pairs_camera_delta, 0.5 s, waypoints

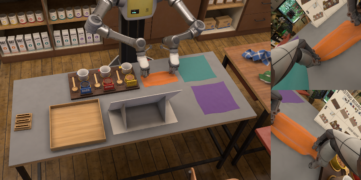R 70 -113 1967, -4 68 73, 31 71 -64, 44, tips 10 1 134, 25 61 135, 7 62 135, -10 43 71. L 268 -137 2021, -4 68 73, -17 -73 66, 0, tips 17 -41 136, 26 -54 135, 8 -56 135, -11 -46 60. Base. Camera 2231, 3 -67 -74

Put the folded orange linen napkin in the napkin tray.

R: position x=+3 y=+8 z=+1 grip=+1 thumb thumb_x=+0 thumb_y=-1 thumb_z=+0 index index_x=+0 index_y=+1 index_z=+0 middle middle_x=+0 middle_y=+0 middle_z=+0 ring ring_x=-1 ring_y=+0 ring_z=+0 | L: position x=+1 y=+2 z=+2 rotation rx=-0.7 ry=+0.1 rz=-0.1 thumb thumb_x=+3 thumb_y=-24 thumb_z=-9 index index_x=-3 index_y=+9 index_z=-4 middle middle_x=-1 middle_y=+8 middle_z=-4 ring ring_x=+0 ring_y=+0 ring_z=+0 | base forward=+0 left=+1 turn_left=+0.0
